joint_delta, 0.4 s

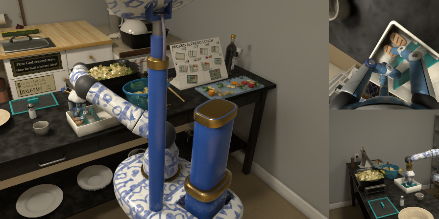R joints -27 63 -64 71 68 81 66, 648 14 892, 6 21 -98, -20 -95 -22, 41, tips 0 29 103, 23 13 147, -26 15 146. Torso joints 491. Base. Camera -561 683 1690, 58 -65 -50, -74 -67 2

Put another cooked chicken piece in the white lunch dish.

R416486414562411508514499t500500500i500500500m500500500 B500500500
